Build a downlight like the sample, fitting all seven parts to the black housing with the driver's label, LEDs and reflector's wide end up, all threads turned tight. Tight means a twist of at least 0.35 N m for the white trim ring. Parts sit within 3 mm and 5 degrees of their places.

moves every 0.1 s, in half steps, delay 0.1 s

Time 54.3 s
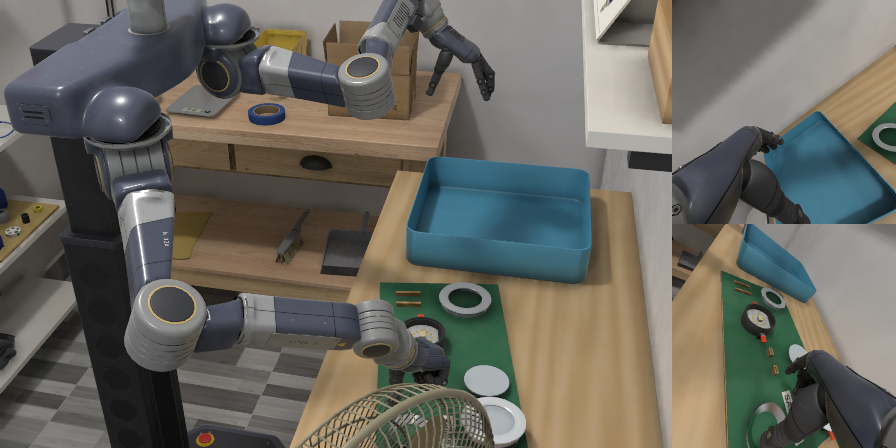C532 R530741497501600500569500573060t515496625i515597626m506544574r490541566l479539559e443667453 L563669643500600500403500523096t515512623i521394624m504394625r487393622l472396602e513641587

R493512473500482500500
R496514480500488500500
R496514487500492500500
R496508493498494501500
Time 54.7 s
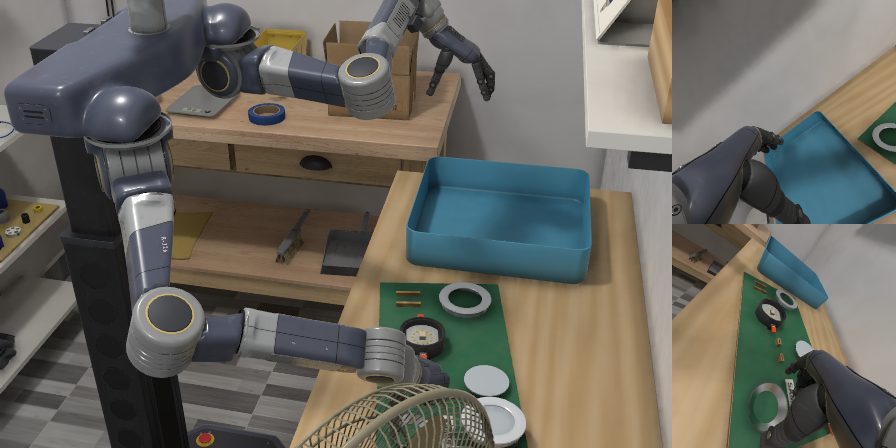C532 R529744490501600500557499582060t515496625i515597626m506544574r490541566l479539559e443671454 L563669644500600500403500523096t515512623i521394624m504394625r487393622l472396602e513641587

R497500499498498501500
R498498501
hold
hold
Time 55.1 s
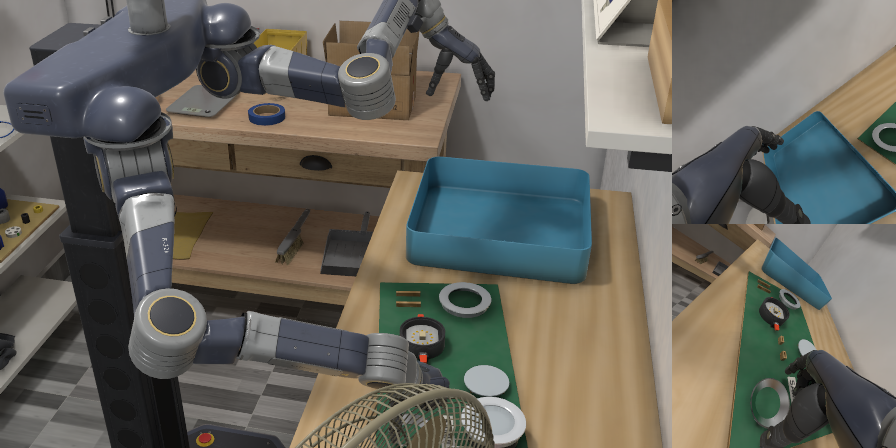C532 R528745489500600500556500583060t515496625i515597626m506544574r490541566l479539559e444672454 L563669644500600500403500523096t515512623i521394624m504394625r487393622l472396602e513641587

R499516503
R501532502
R501532502
R499526503t500503500i500498500
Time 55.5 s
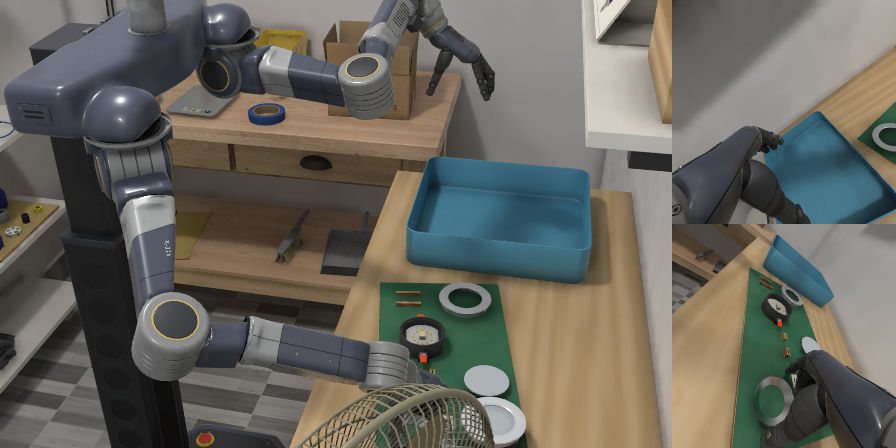C532 R529750489500600500556500583060t515496625i515597626m506544574r490541566l479539559e444674455 L563669644500600500403500523096t515512623i521394624m504394625r487393622l472396602e513641587

R499514503500500500500t500511500i500490500
R498504501
Rt500509499i500492499
Rt500498500i500502500
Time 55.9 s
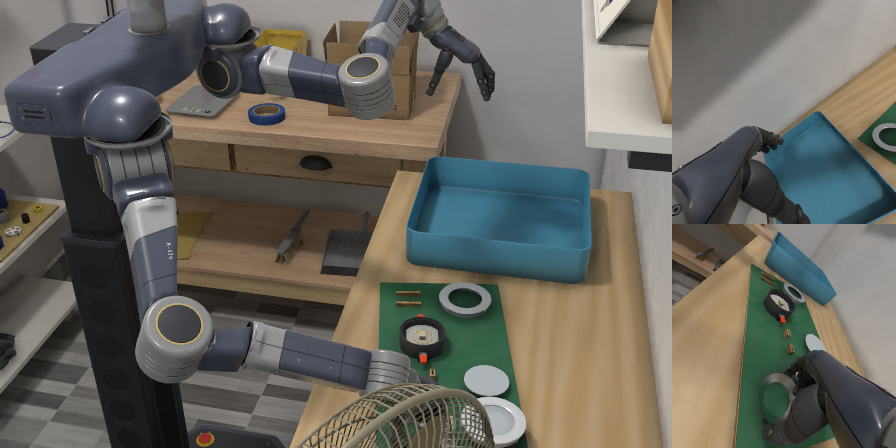C532 R529753489500600500555500583047t515504625i515589626m506544574r490541566l479539559e445676457 L563669644500600500403500523096t515512623i521394624m504394625r487393622l472396602e513641587

Rt500502501i500498501m500500498r500500498l500500499
Rt501507501i501492501m500500497r500500497l500500497
Rt501512500i501488500m500500497
Rm500500497r500500497l501500497
R499498503t500511500m500500497r500500497
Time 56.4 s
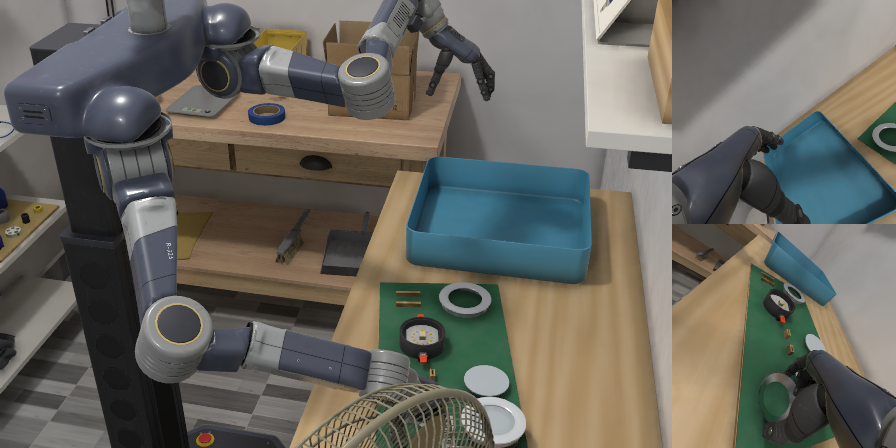C532 R529753489500600500556500583047t515505625i515589626m506544571r490540563l479539557e445676457 L563669644500600500403500523096t515512623i521394624m504394625r487393622l472396602e513641587

R499484509500502500500m500500497l501501498e504486494
R502470518500508500500m500500497r500500497l500500498
R505462541500522500500m500500497l500500498
R510462562500532500500e511460488
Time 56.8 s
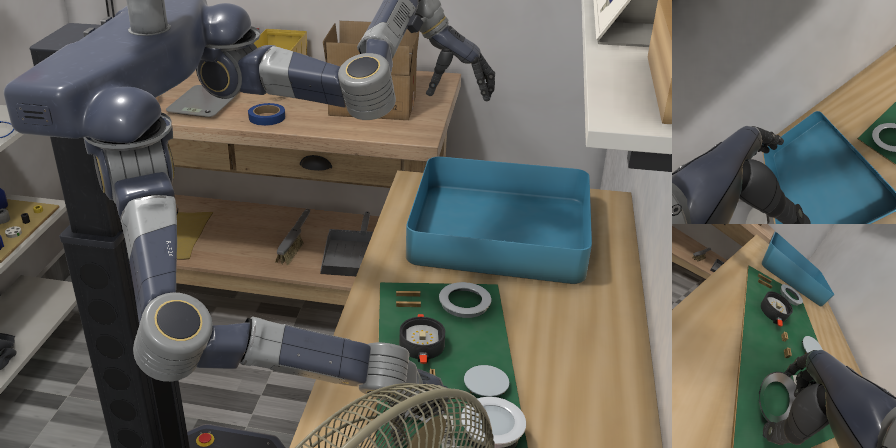C532 R529750491500600500558500582046t515505625i515588626m506544568r490540560l479540554e445674455 L563669643500600500403500523096t515512623i521394624m504394625r487393622l472396602e513641587

R509470568500534500500m500500497r500501498l500501498e530442490
R509478566500534500500
R508484565500534500500
R508484565500534500500m500501498r499501499l500501499e542476512
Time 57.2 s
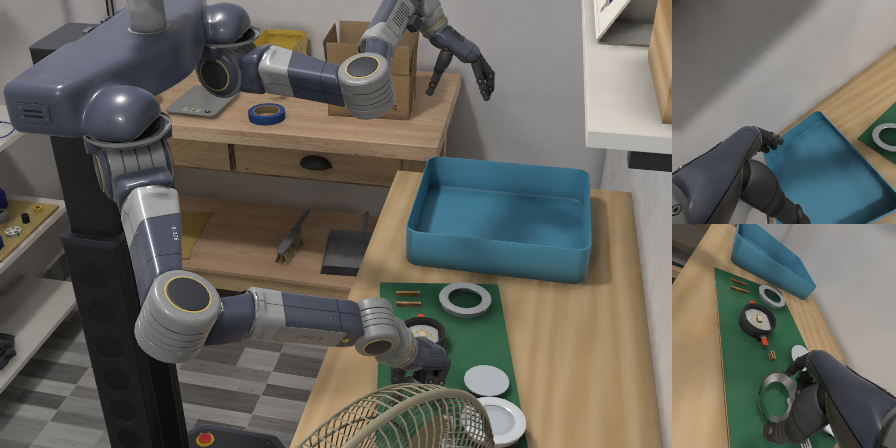C532 R531744504500600499576500565046t515505625i515588626m506544564r491541558l479541552e449662453 L563669644500600500403500523096t515512623i521394624m504394625r487393622l472396602e513641587

R507486567502534499500e526520517
R507488567502534499500e520546523
R511488568500536500500r500501499e524554530
R514490582500544500500e539570550
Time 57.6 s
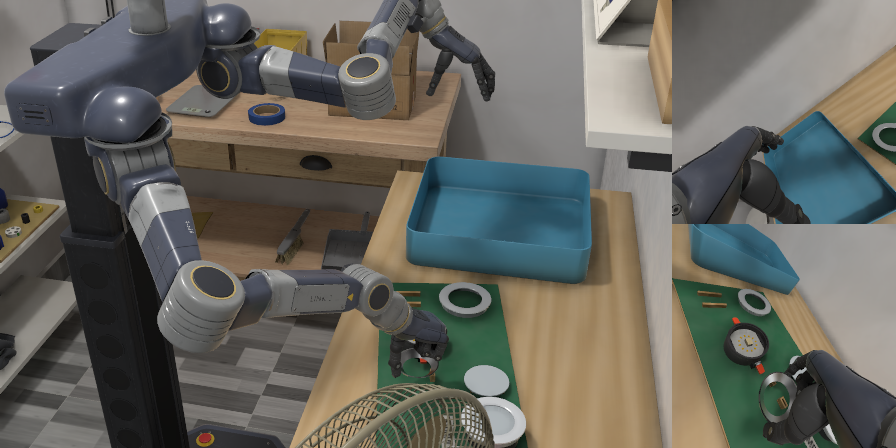C532 R533741519500600500590500545047t515505625i515588626m506545562r490542557l478541551e456663456 L563669644500600500403500523096t515512623i521394624m504394625r487393622l472396602e513641587

R517494599499554498500e557576572
R516500596499552498500
R514506582499544498500
R508514556498532501500
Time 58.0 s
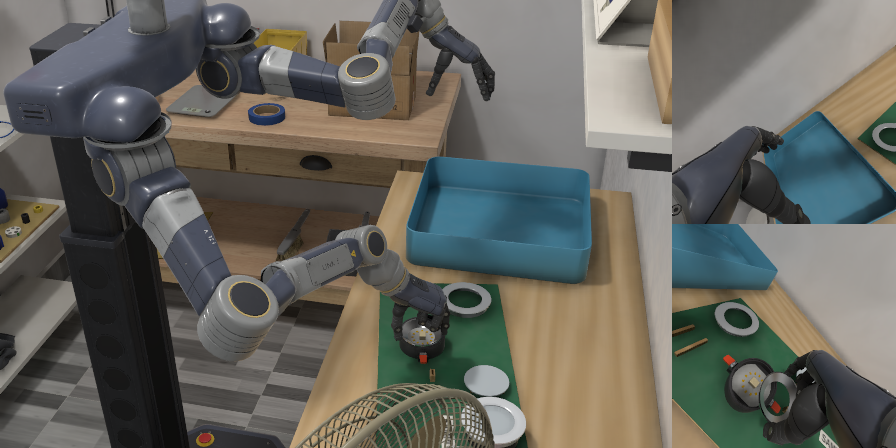C532 R537740538500600500599500510047t515505625i515588626m506545562r490542556l478541551e466678470 L563669644500600500403500523096t515512623i521394624m504394625r487393622l472396602e513641587

R502518533498518501500
R500512513499508498500
hold
hold
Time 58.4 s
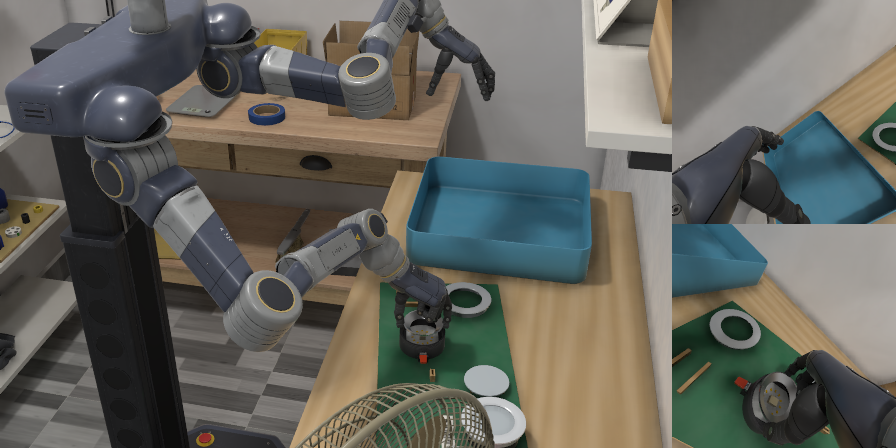C532 R539743546500600500600500494047t515505625i515588626m506545562r490542556l478541551e472683480 L564669644500600500403500523096t515512623i521394624m504394625r487393622l472396602e513641587

hold
hold
R496504499499500503500
R496510499497500505500t500508500i500493500
R497508499t500503500i500498500
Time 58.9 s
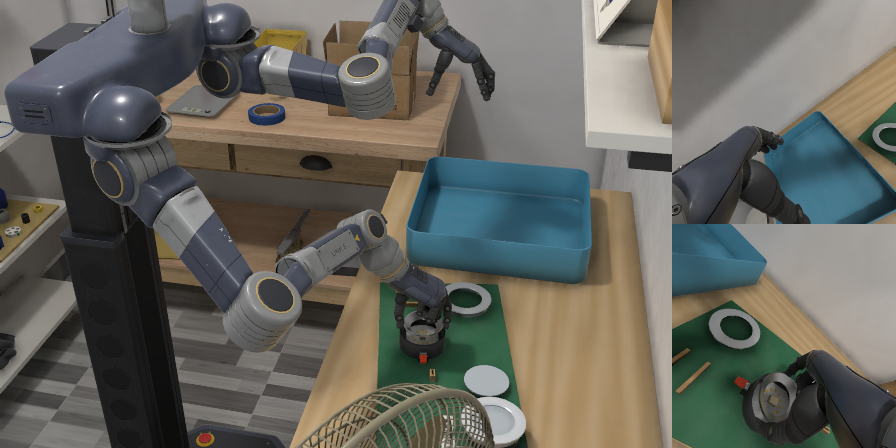C532 R539743546500600499600500494047t515505625i515588626m506545562r490542556l478541551e472683480 L563669644500600500403500523096t515512623i521394624m504394625r487393622l472396602e513641587

R497504499t500499500i500501500
Rt500498500i500502500
Rt500497500i500503500
Rt500497500
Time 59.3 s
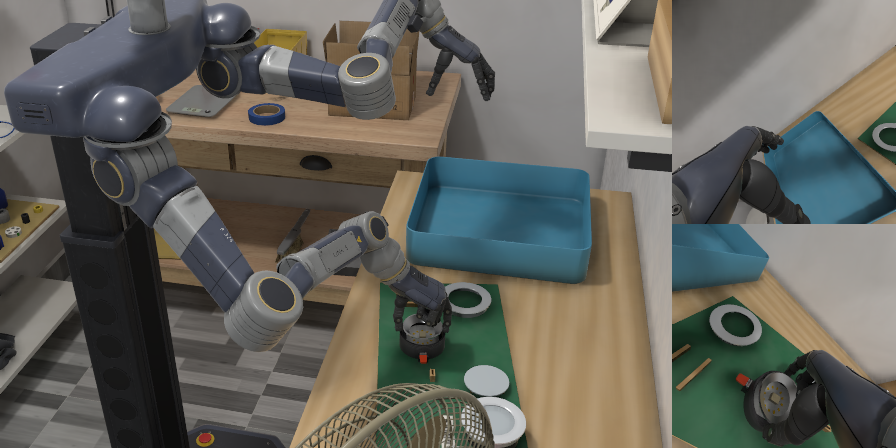C532 R538745546498600499600502494049t515503625i515590626m506545562r490542556l478541551e472684481 L563669644500600500403500523096t515512623i521394624m504394625r487393622l472396602e513641587

Ri500503500
Rt500499500
hold
R499498498t500497500i500506500m500500501r500500501l500500501
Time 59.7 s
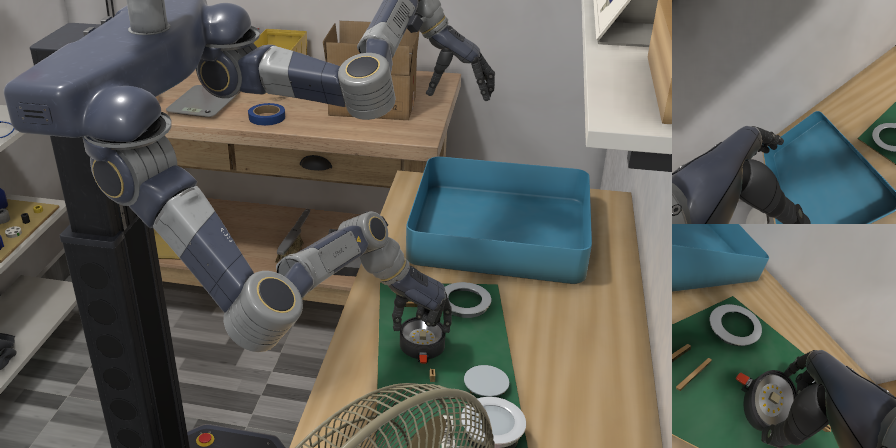C532 R538745546498600499600502494053t515501625i515592626m506545562r490542556l478541551e472684480 L563669644500600500403500523096t515512623i521394624m504394625r487393622l472396602e513641587

R504484494500494500500t500494500i500509499m500499505r500500503l500499503e508482491
R513472483500486500500t500494500m500498507r500499503l501497504
R534472462500468500500i500502500m500498508r500498507l501498505
R551480442503452501500t500498500m500500506l500499503
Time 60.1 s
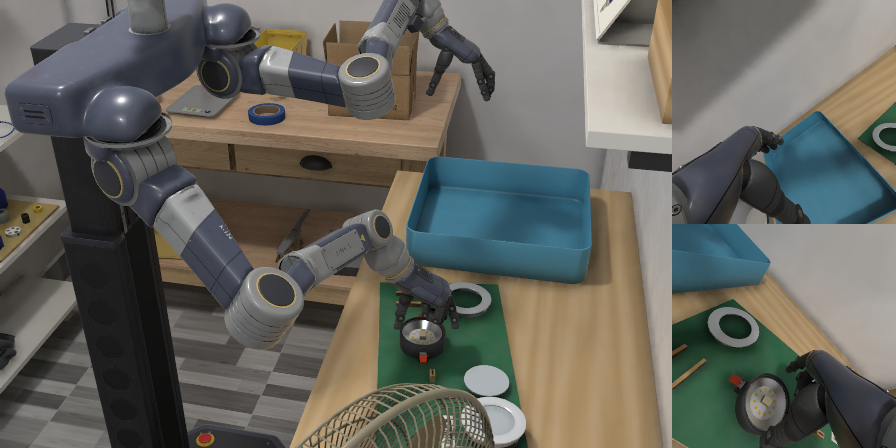C532 R541741543498600498600502502063t515494625i515601625m506543568r490542559l479539554e473680478 L564669644500600500403500523096t515512623i521394624m504394625r487393622l472396602e513641587

R555488436502450499500m500501504r500500504l500500502
R552496439504454499500m500501503r500500502l500500502 L497498499
R551500444504458499500r500500502
R550502446501458497500l501500502
